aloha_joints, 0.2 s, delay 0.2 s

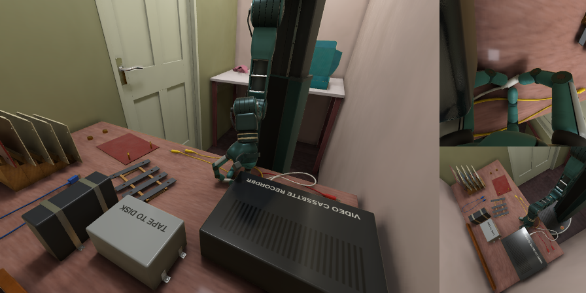R joints -27 1 116 12 -89 119, 417 134 4, 30 -28 -91, -14 -96 25, 22, tips 0 -19 136, 17 10 136, -17 10 137. Torso joints 651. Base. Camera 792 462 438, -62 -59 -52, -70 72 1
[-0.472, 0.022, 2.019, 0.213, -1.551, 2.072, 0.15, 0.000, -0.019, 0.136, 0.017, 0.010, 0.136, -0.017, 0.010, 0.137, 0.651, 0.000, 0.000, 0.000]

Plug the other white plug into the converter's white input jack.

[-0.473, 0.021, 2.008, 0.208, -1.546, 2.070, 0.11, 0.000, -0.017, 0.136, 0.015, 0.009, 0.136, -0.015, 0.009, 0.136, 0.651, 0.000, 0.000, 0.000]
